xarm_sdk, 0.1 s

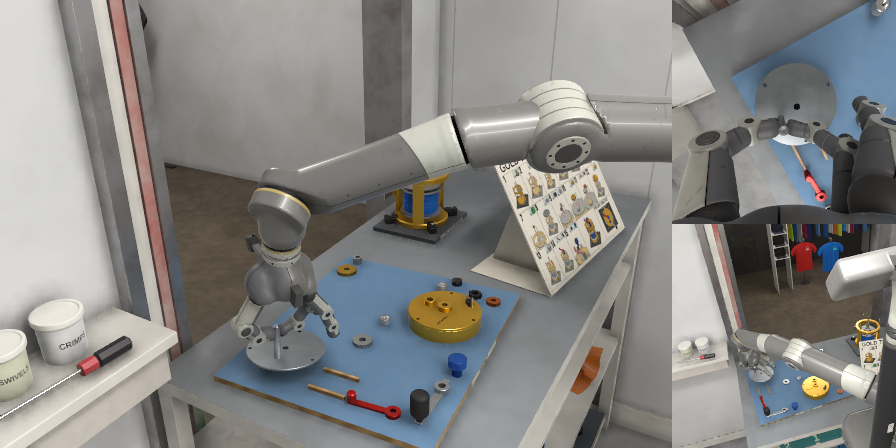R 729 435 891, 22 -10 -97, -42 -91 0, 6, tips 0 -17 157, 30 97 175, 0 12 160, -30 95 177. Base. Camera 105 1147 1522, 52 -75 -41, -83 -55 -4
arm.set_servo_cartesian([729.3, 434.7, 891.3, -179.9, -14.1, -25.0])
arm.set_gripper_position(32)
arm.move_thumb(0.0, -16.7, 156.8)
arm.move_index(30.3, 97.3, 175.0)
arm.move_middle(0.0, 12.3, 159.8)
arm.move_ring(-30.3, 95.0, 176.6)
base.move(0.0, 0.0, 0.0)

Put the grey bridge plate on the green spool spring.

arm.set_servo_cartesian([728.1, 411.8, 901.1, -180.4, -14.3, -22.4])
arm.set_gripper_position(0)
arm.move_thumb(0.0, -6.3, 150.9)
arm.move_index(30.3, 94.3, 176.1)
arm.move_middle(0.0, -5.6, 149.2)
arm.move_ring(-30.3, 94.8, 176.7)
